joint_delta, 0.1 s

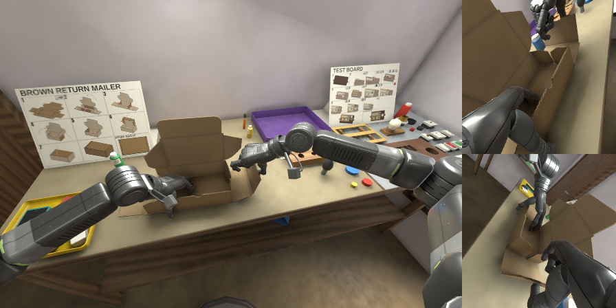R joints 76 60 -79 107 95 -45 -35, 485 -175 76, 20 7 -98, 30 94 13, 31, tips 16 15 108, 16 79 109, 6 44 74, -10 40 66, -22 39 60. L joints 59 39 -67 111 52 -64 28, 457 58 18, -5 -5 -100, -76 65 1, 96, tips 15 8 123, 21 -105 124, 4 -106 125, -13 -106 122, -28 -104 102. Torso joints 248. Base. Camera 113 -21 540, 70 -18 -69, -23 -97 2

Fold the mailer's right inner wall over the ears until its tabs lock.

R530472499548411497606499t500500500m500500500r500500500l501500500 L501491488479525484487487t500499500i500500500m502515504r500500500l500501500
